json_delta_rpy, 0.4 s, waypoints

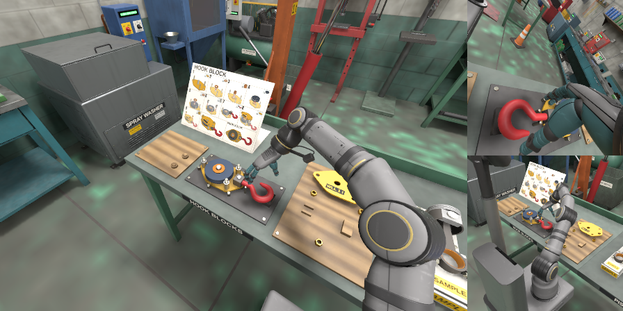R 408 341 94, 7 -1 -100, -74 67 -6, 81, tips 12 -8 104, 18 86 105, 3 85 106. Base. Camera 9 203 589, 61 38 -70, 53 -85 0

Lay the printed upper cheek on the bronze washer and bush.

{"arm": {"position": {"x": -0.8, "y": 0.5, "z": 1.0}, "rotation": {"roll": 0.0, "pitch": 0.1, "yaw": 0.0}, "thumb": {"thumb_x": 0.1, "thumb_y": -0.1, "thumb_z": 0.1}, "index": {"index_x": 0.0, "index_y": -0.2, "index_z": 0.1}, "middle": {"middle_x": 0.1, "middle_y": 0.2, "middle_z": 0.0}}, "base": {"forward": 2.0, "left": -3.0, "turn_left": 0.0}}
